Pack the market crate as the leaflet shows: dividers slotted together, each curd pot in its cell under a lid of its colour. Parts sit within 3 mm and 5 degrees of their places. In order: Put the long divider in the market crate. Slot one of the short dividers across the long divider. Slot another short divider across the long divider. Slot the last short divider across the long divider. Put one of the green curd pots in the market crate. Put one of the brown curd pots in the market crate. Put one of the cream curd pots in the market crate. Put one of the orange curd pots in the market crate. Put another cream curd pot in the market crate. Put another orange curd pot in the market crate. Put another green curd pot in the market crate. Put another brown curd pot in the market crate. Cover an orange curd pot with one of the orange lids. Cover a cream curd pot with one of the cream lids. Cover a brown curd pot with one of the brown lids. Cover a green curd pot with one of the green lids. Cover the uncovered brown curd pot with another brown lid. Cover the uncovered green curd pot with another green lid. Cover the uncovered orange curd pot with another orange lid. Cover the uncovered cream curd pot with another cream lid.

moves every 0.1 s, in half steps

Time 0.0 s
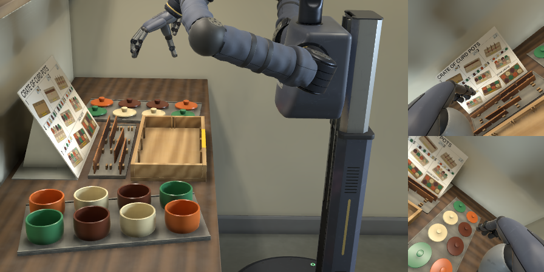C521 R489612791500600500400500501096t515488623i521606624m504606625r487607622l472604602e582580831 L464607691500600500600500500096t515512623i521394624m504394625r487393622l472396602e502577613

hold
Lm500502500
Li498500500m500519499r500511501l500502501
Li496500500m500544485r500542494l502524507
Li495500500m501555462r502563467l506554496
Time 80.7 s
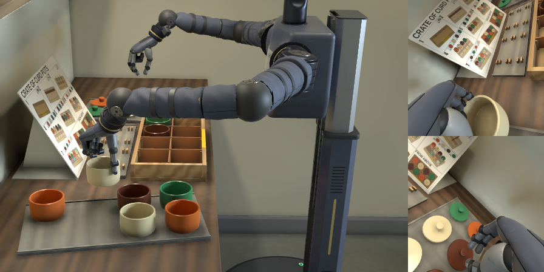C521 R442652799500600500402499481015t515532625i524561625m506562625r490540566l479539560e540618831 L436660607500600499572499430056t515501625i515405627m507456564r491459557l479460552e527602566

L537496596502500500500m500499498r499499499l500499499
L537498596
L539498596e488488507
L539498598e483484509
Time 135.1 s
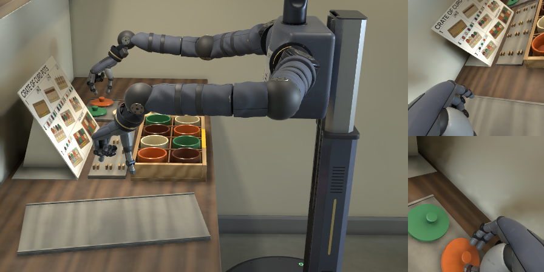C521 R403673804500600500402500481030t515524625i524569625m506570625r490540566l479539560e505629806 L446652586500600501579500439066t515509624i515398625m506456574r490460566l479461560e542599560

L491500485498488500500
hold
hold
hold
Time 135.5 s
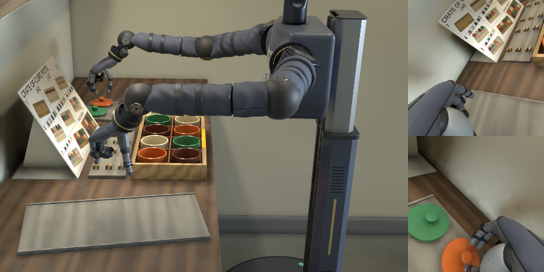C521 R403673804500600500402500481030t515524625i524569625m506570625r490540566l479539560e505629806 L445652584500600500583500444066t515509624i515398625m506456574r490460566l479461560e542599560

R500506500
R500514500
R500524500
R500530500
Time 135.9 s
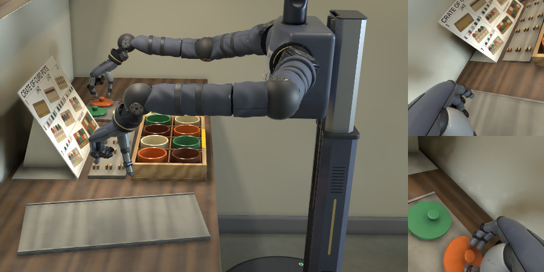C521 R403677804500600500402500481030t515524625i524569625m506570625r490540566l479539560e505630805 L445652584500600500583500444066t515509624i515398625m506456574r490460566l479461560e542599560

R498528500
R498518500
R500508500
hold
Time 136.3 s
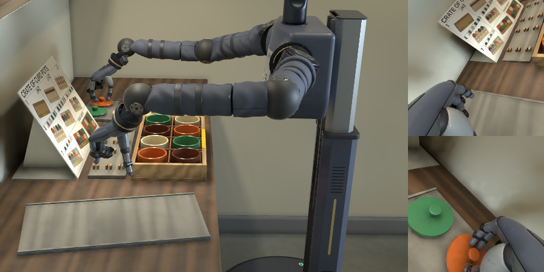C521 R403681804500600500402500481030t515524625i524569625m506570625r490540566l479539560e505632804 L445652584500600500583500444066t515509624i515398625m506456574r490460566l479461560e542599560

hold
R500500500t500506500i500496500m500495500
Rt500507500i500495500
Rt500507500i500495500m500495500
Rt500506500i500495500m500494500
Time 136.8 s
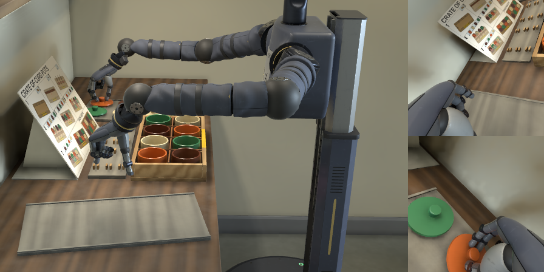C521 R403681804500600500402500481020t515529625i524564625m506565626r490540566l479539560e505632804 L445652584500600500583500444066t515509624i515398625m506456574r490460566l479461560e542599560

Rt500500499i500495500m500495500
Rt500502500i499499500m500499500
Rt501510497i499497499m500497498r500500499l500500499
Rt502519495i499494498m500494497r500500497l500500497
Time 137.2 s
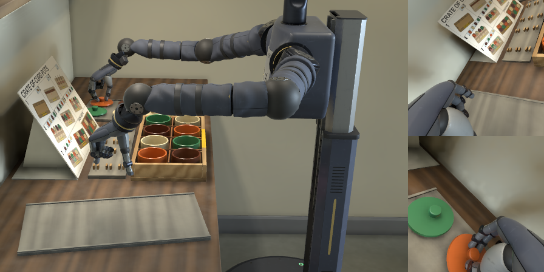C521 R403681804500600500402500481017t515531625i524562626m506563626r490540565l479539559e505632804 L445652584500600500583500444066t515509624i515398625m506456574r490460566l479461560e542599560

R502498500t502523492i499491497m500491496
R500486500r500500497l501500497
R502468494i498489497m499490496r500500497l501501498
R509442478i498489496l501501498
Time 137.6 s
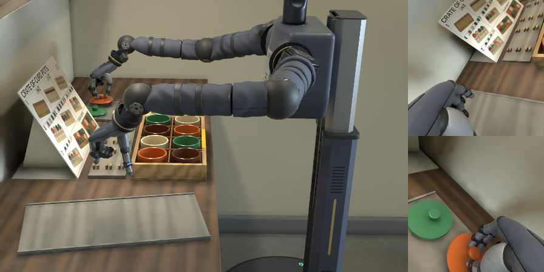C521 R403676803500600500402500481014t515533624i525562626m506563625r491540561l479540556e505631805 L445652584500600500583500444066t515509624i515398625m506456574r490460566l479461560e542599560

R518426459r500500497l500500498
R528432435e518480527
R535448416r500500497l500500498
R539468404
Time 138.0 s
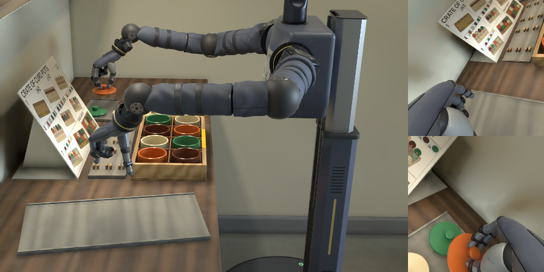C521 R409663788499600500402499482014t515533624i525562625m505562625r491540558l479540553e509627811 L445652584500600500583500444066t515509624i515398625m506456574r490460566l479461560e542599560

R540484400
R540492400m500489495r499501499l500501498
R542496398
R542500398
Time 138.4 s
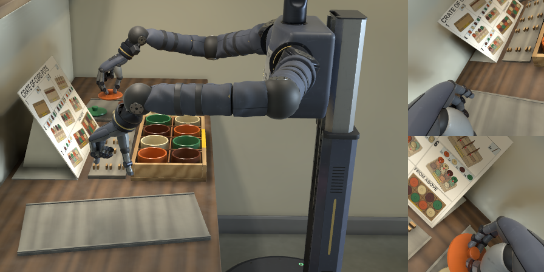C521 R418661766499600500402500482014t515533624i525562625m506562625r490541557l478541551e510630811 L445652584500600500583500444066t515509624i515398625m506456574r490460566l479461560e542599560

R542500398m500490496r500502499l500501499
R542500398
R542500398e478508473
R542500398
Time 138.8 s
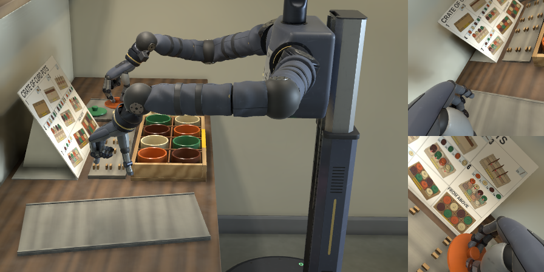C521 R428662744499600500402500482014t515533624i525562625m506562625r490542556l478542551e507633806 L445652584500600500583500444066t515509624i515398625m506456574r490460566l479461560e542599560

R542498398
R542498398
R540498400500500498500
R540500400
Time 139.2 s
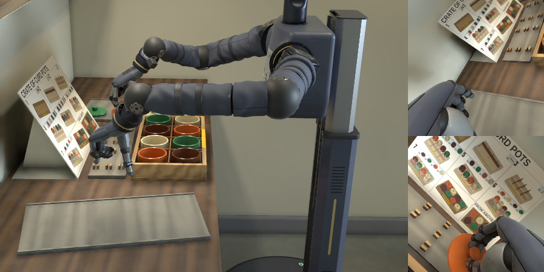C521 R436661722500600500402500482014t515533624i525562625m506562625r490542556l478542551e500636795 L445652584500600500583500444066t515509624i515398625m506456574r490460566l479461560e542599560

R542500398
R542500398e468508432
R542498398e468502428
R542498398
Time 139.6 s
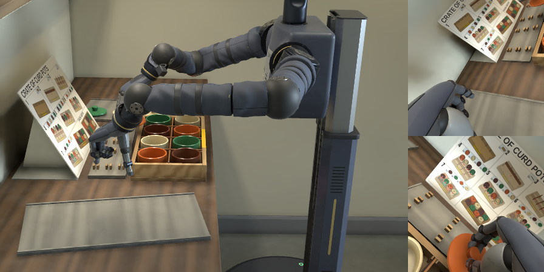C521 R446662699500600500402500482014t515533624i525562625m506562625r490542556l478542551e493638780 L445652584500600500583500444066t515509624i515398625m506456574r490460566l479461560e542599560

R542500398
R542500400
R542498400
R542500400
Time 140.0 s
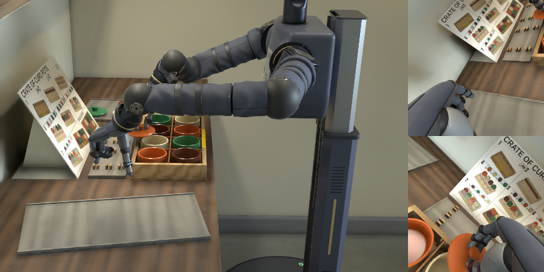C521 R455661677500600500402500482014t515533624i525562625m506562625r490542556l478542551e489639761 L445652584500600500583500444066t515509624i515398625m506456574r490460566l479461560e542599560

R542502400e493492409
R540504402e493478415
R537506412e490460429
R528508437e489454453
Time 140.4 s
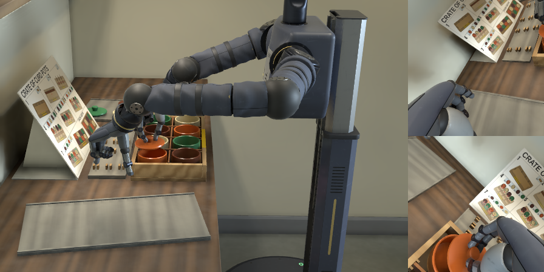C521 R463663657500600501402500482014t515533624i525562625m506562625r490542556l478542551e487634742 L445652584500600500583500444066t515509624i515398625m506456574r490460566l479461560e542599560

R516508463e491464473
R507506484
hold
hold
hold
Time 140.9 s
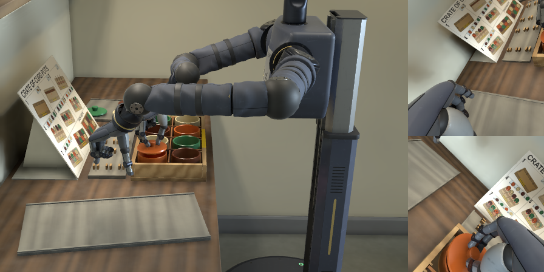C521 R464664654500600500402500482014t515533624i525562625m506562625r490542556l478542551e486630738 L445652584500600500583500444066t515509624i515398625m506456574r490460566l479461560e542599560

R500508502e498496504
R502518502e498494506
R502520502e498494506
R500516502e498494504
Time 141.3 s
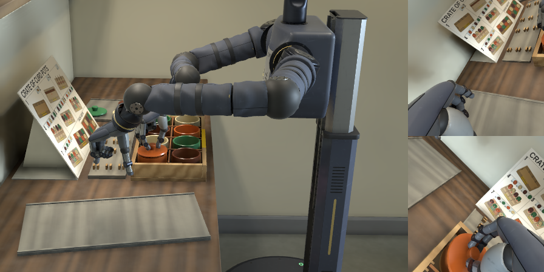C521 R464667654500600500402500482014t515533624i525562625m506562625r490542556l478542551e486629739 L445652584500600500583500444066t515509624i515398625m506456574r490460566l479461560e542599560

Re498494504
hold
hold
Rt501515496i498492498m500492497
Rt500505499i499497499m500497499
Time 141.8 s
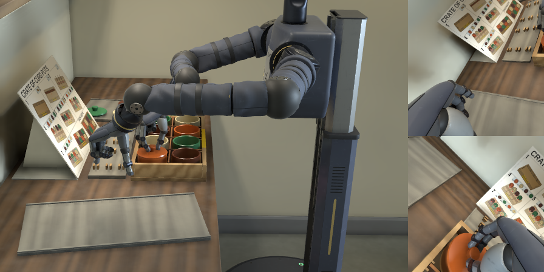C521 R464668654500600500402500482015t515532625i525562625m506562625r490542556l478542551e486628740 L445652584500600500583500444066t515509624i515398625m506456574r490460566l479461560e542599560

Rt500499500i500501500m500501500
R502502500t500498500i500502500m500502500
Rt500497500i500503500m500504500
Rt500496500i500504500m500504500
R500500500t500494500i500506500m500506500r500500503l500498504
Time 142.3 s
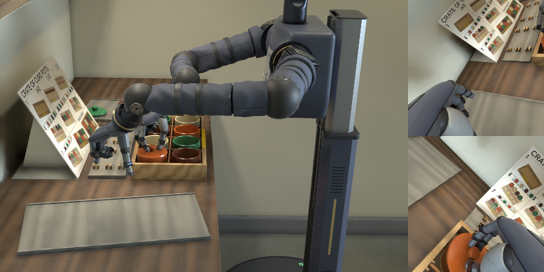C521 R464668654500600500402500482022t515529625i525565625m506566626r490542556l478542551e486628740 L445652584500600500583500444066t515509624i515398625m506456574r490460566l479461560e542599560

Rt500494500i499504500m500503500r500499504l500499503
Rt500495500r500498507l501498506
Rt501497499l500499503
R500498502t501500500r500499505l500500503
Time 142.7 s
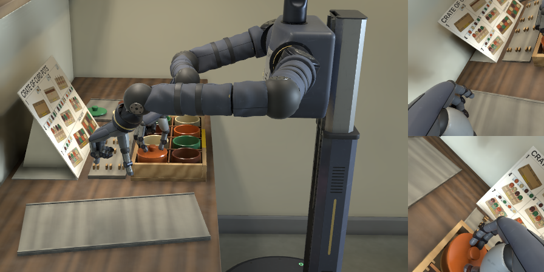C521 R464668654500600500402500482031t515523625i524569625m506569626r490540563l479540556e486628740 L445652584500600500583500444066t515509624i515398625m506456574r490460566l479461560e542599560

R500486502t500501500r500500502l500500502e494480502
R497474510r500500502e491474510
R488474541e490482539
R478482575l501500501e492494574
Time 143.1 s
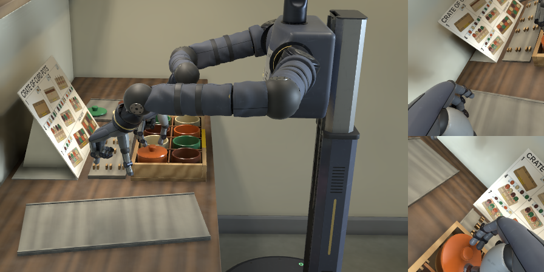C521 R463664658500600500402500482030t515524625i524569625m506569626r490540566l478540558e484624743 L445652584500600500583500444066t515509624i515398625m506456574r490460566l479461560e542599560

R472490597e497500594
R470496604e502498602
R470498604e508496603
R470498602l500499501e516498601
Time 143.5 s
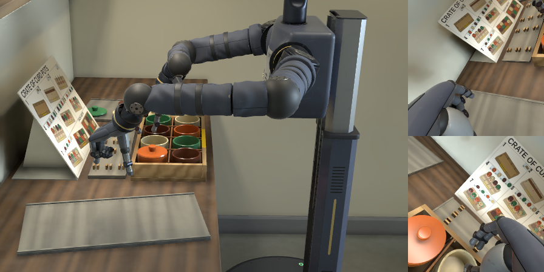C521 R457663680500600500402500482030t515524625i524569625m506569626r490540566l479540559e484624765 L445652584500600500583500444066t515509624i515398625m506456574r490460566l479461560e542599560

R470498602e522494599
R470500604
R470500604
R470500602
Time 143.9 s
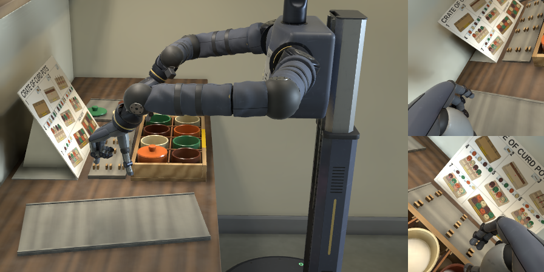C521 R450663702500600500402500482030t515524625i524569625m506569626r490540566l479539560e491623786 L445652584500600500583500444066t515509624i515398625m506456574r490460566l479461560e542599560

R468500602
R470500602e548486581
R470500604e550484575
R470500604e550488565
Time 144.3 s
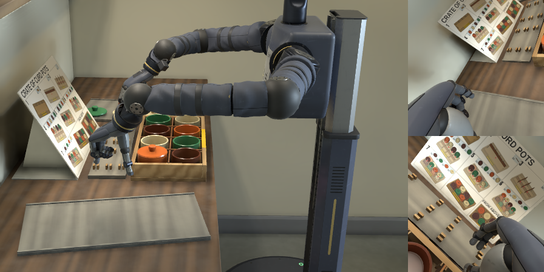C521 R444663725500600500402500481030t515524625i524569625m506569626r490540566l479539560e501621804 L445652584500600500583500444066t515509624i515398625m506456574r490460566l479461560e542599560

R470500604e551488559
R468500602
R468500602
R470502604
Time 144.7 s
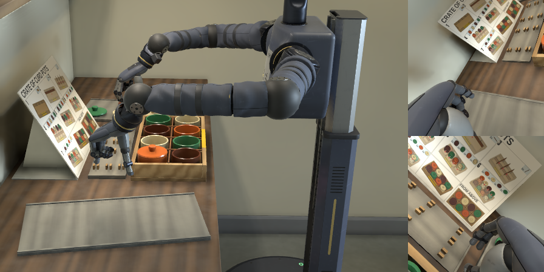C521 R437663747500600500402500481030t515524625i524569625m506569626r490540566l479539560e511619815 L445652584500600500583500444066t515509624i515398625m506456574r490460566l479461560e542599560

R470508604
R470516600
R473528593e531494522
R477538579500500502500
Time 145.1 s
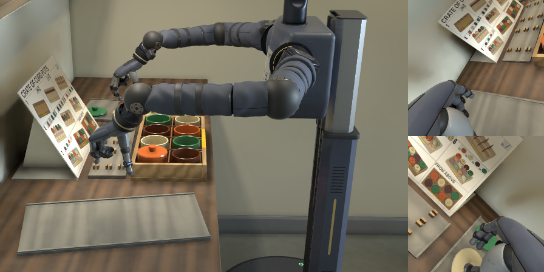C521 R430667769501600500402501481030t515524625i524569625m506569626r490540566l479539560e519618821 L445652584500600500583500444066t515509624i515398625m506456574r490460566l479461560e542599560

R485538551
R493532522
R498518506
hold
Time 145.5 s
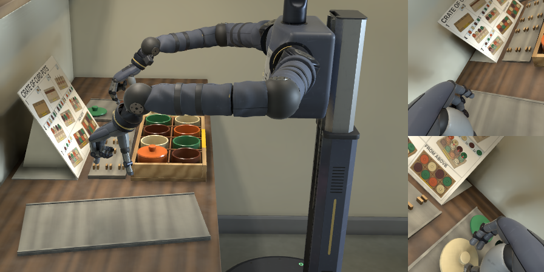C521 R428673776500600500402500481030t515524625i524569625m506569626r490540566l479539560e521619822 L445652584500600500583500444066t515509624i515398625m506456574r490460566l479461560e542599560

hold
hold
R502514500
R502528498
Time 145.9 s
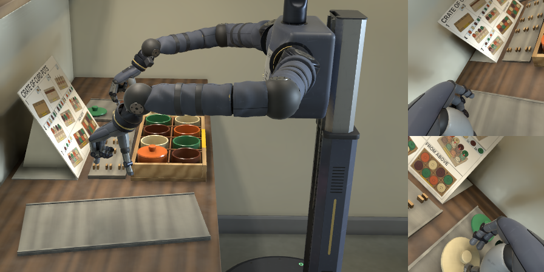C521 R429675776500600500402500481030t515524625i524569625m506569626r490540566l479539560e521620822 L445652584500600500583500444066t515509624i515398625m506456574r490460566l479461560e542599560

R500534498
R500530498
R500520498
R500506500
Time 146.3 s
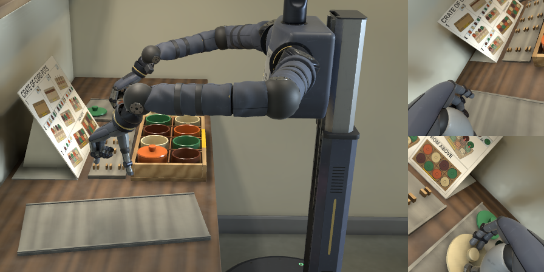C521 R428681776500600500402500481030t515524625i524569625m506569626r490540566l479539560e521622821 L445652584500600500583500444066t515509624i515398625m506456574r490460566l479461560e542599560

hold
hold
Rt500505500i500495500m501495500
hold
Rt500505500i500495500m500494500
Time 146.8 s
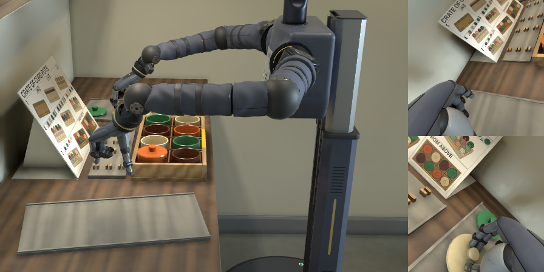C521 R429681776500600500402500481022t515528625i524565625m507565626r490540566l479539560e521622821 L445652584500600500583500444066t515509624i515398625m506456574r490460566l479461560e542599560

Rt500505500i500495500m500494500
Rt500505500i500495500m500494500
Rt500499500i500494500m500499500
Rt500505498i500498499m500497498
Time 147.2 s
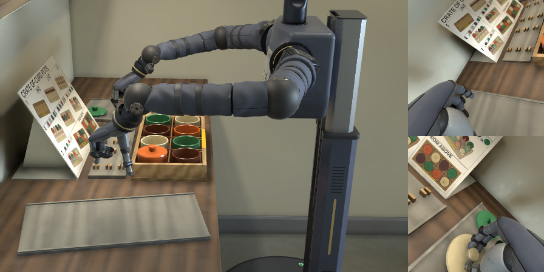C521 R428680776500600500402500481018t515529625i524561626m506562626r490540566l479539560e521622821 L445652584500600500583500444066t515509624i515398625m506456574r490460566l479461560e542599560

Rt501513496i499495498m499494497r500500498l500501498
Rt502520494i498493497m499492496r500500497l501500497
Rt501516495i499494498m500493497l501500497
R500492498m500493497r500500497l501500497
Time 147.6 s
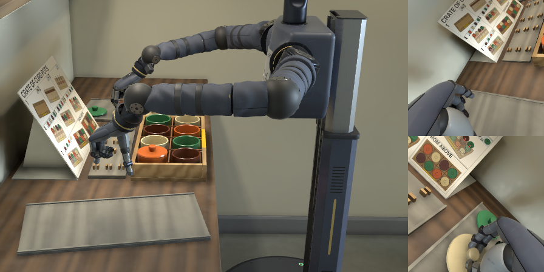C521 R429680776500600500402500481015t515531624i524561625m506561625r490540563l479539557e521622821 L445652584500600500583500444066t515509624i515398625m506456574r490460566l479461560e542599560

R500478498i499493497r500500497
R505454488t501515496r500500497l500500498
R512432469m500492497r500500497l500500498
R521428445t502517495i498492498l500500498
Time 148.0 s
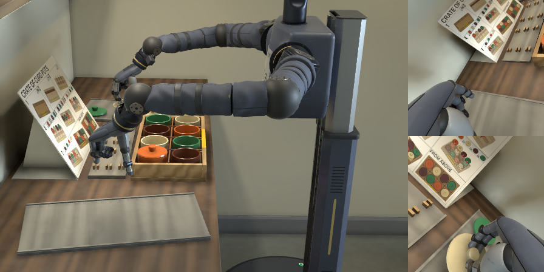C521 R430670771500600500402500482015t515531624i524561625m506561625r491540560l479539554e521620822 L445652584500600500583500444066t515509624i515398625m506456574r490460566l479461560e542599560

R528440421t502519493i498491497m500491496r500501497l500501498
R533458408t502520493m499490496l500501498e471490482
R536476400e463492476
R538488398i498490497r499501499l500501499
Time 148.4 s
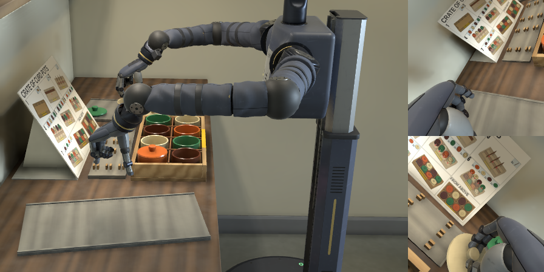C521 R438662751499600500402499482015t515532624i524561625m506561625r491541557l479540552e515617818 L445652584500600500583500444066t515509624i515398625m506456574r490460566l479461560e542599560

R538496398500500498500
R536498398
R538500396r500501499l500501499
R538498396
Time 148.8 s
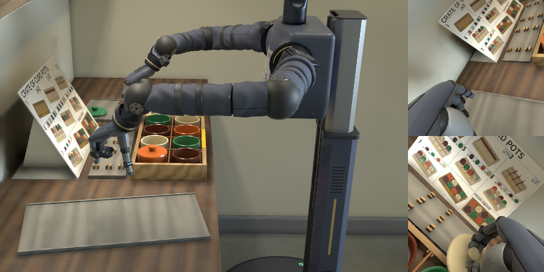C521 R446661728500600500402500482015t515532624i524561625m506561625r490542556l478542551e505620808 L445652584500600500583500444066t515509624i515398625m506456574r490460566l479461560e542599560

R538498396e446508431
R538500396e448506427
R538500398e450506419
R538500398e455510415
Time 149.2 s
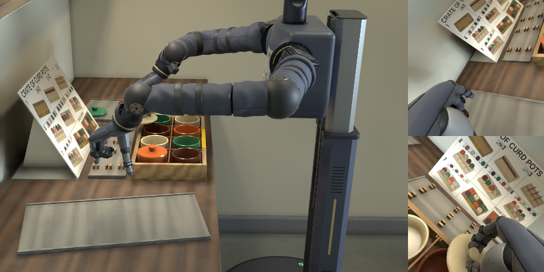C521 R454661706500600500402500482015t515532624i524561625m506561625r490542556l478542551e493622792 L445652584500600500583500444066t515509624i515398625m506456574r490460566l479461560e542599560

R538502398e459510410
R538504400e465508404
R535504404e471504402
R528508421
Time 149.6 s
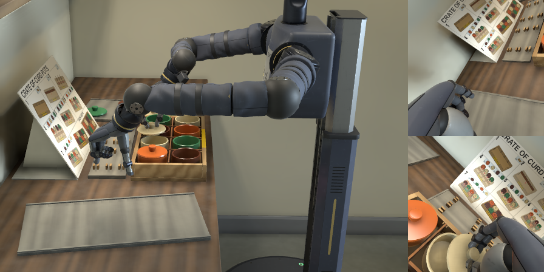C521 R462662684500600500402500482015t515532624i524561625m506561625r490542556l478542551e486624772 L445652584500600500583500444066t515509624i515398625m506456574r490460566l479461560e542599560

R519510449
R511508475
R505504490
hold
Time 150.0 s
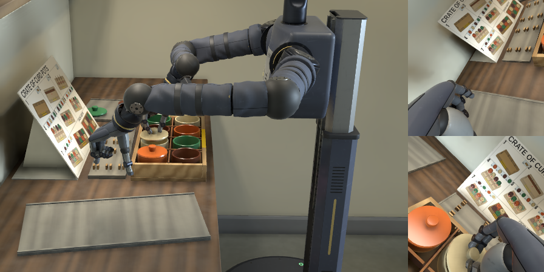C521 R464664679500600500402500482015t515532624i524561625m506561625r490542556l478542551e484625764 L445652584500600500583500444066t515509624i515398625m506456574r490460566l479461560e542599560

hold
hold
R500508502
R502518502
R502520502
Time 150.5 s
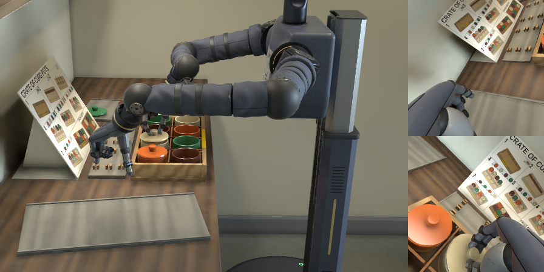C521 R464666679500600500402500482015t515532624i524561625m506561625r490542556l478542551e485626765 L445652584500600500583500444066t515509624i515398625m506456574r490460566l479461560e542599560

R500516500
hold
R500502500
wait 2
Rt501510497i499495498m500495498
Rt499500500i500499500m500499500
Rt500499500i500502500m500502500
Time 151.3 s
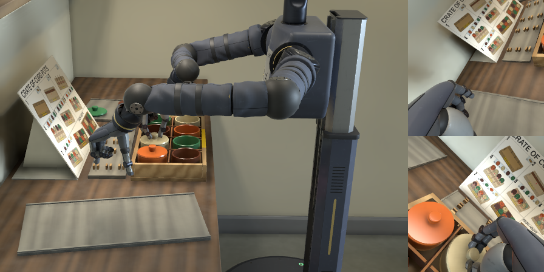C521 R464668679500600500402500482017t515530624i524562625m506562626r490542556l478542551e485628765 L445652584500600500583500444066t515509624i515398625m506456574r490460566l479461560e542599560

Rt500498500i500503500m500503500
Rt500497500i500504500m500504500
Rt500494500i500506500m500507500r500499502l500499501
Rt500496500m500505500r500499506l501498505
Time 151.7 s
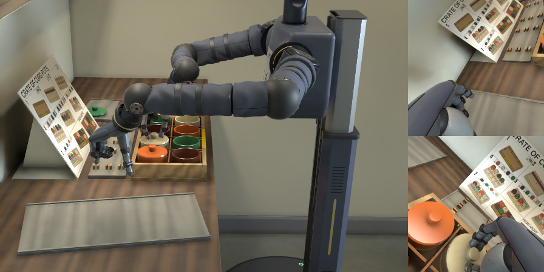C521 R464668679500600500402500482027t515526624i524567625m506568626r490541557l478541551e485628765 L445652584500600500583500444066t515509624i515398625m506456574r490460566l479461560e542599560

Rr500500505l500499504
Rr500499503l501498504
Rr500500502l500499504
R500492502r500500502l501499504
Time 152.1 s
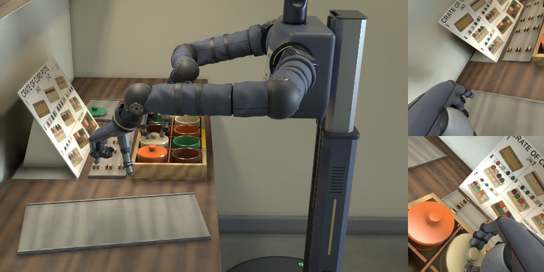C521 R464668679500600500402500482030t515524624i524569625m506569626r490541562l478539557e485628765 L445652584500600500583500444066t515509624i515398625m506456574r490460566l479461560e542599560

R500480504r500500502
R495474524r500500502
R485478559r500500502l500500501
R475486589r500500502e519486589
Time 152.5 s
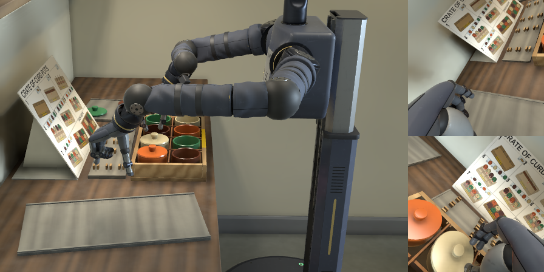C521 R461663687500600500402500482030t515524624i524569625m506569626r490541565l479539559e486626771 L445652584500600500583500444066t515509624i515398625m506456574r490460566l479461560e542599560

R472492603e528486600
R472496607e536486598
R474500605
R472500605
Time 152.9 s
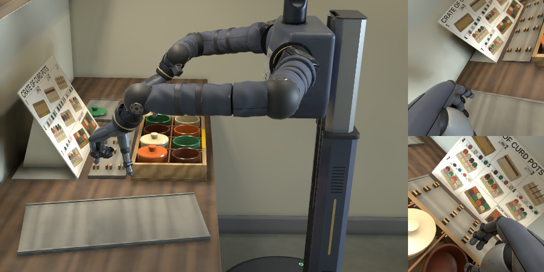C521 R455663710500600500402500481030t515524624i524569625m506569626r490541566l479539560e494623792 L445652584500600500583500444066t515509624i515398625m506456574r490460566l479461560e542599560

R472500605
R472500605
R472500605e560480574
R472500605
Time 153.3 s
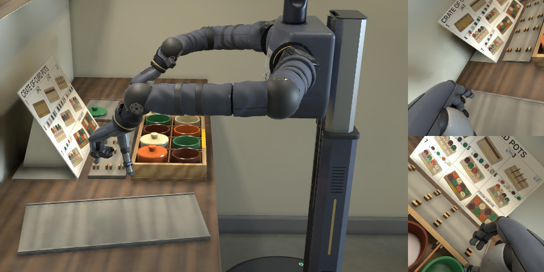C521 R449663733500600500402500481030t515524624i524569625m506569626r490541566l479539560e506620810 L445652584500600500583500444066t515509624i515398625m506456574r490460566l479461560e542599560

R472498605
R472500605
R472500605
R472500605
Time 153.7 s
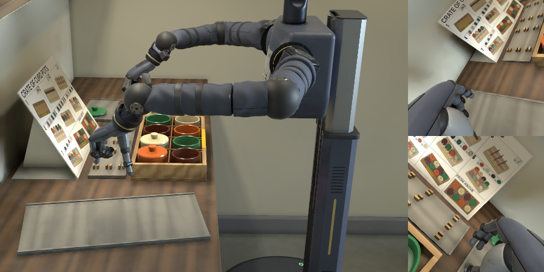C521 R443663756500600500402500481030t515524624i524569625m506569626r490541566l479539560e519617821 L445652584500600500583500444066t515509624i515398625m506456574r490460566l479461560e542599560

R472500605
R472500605
R472502607e535486520
R472506607e529488516
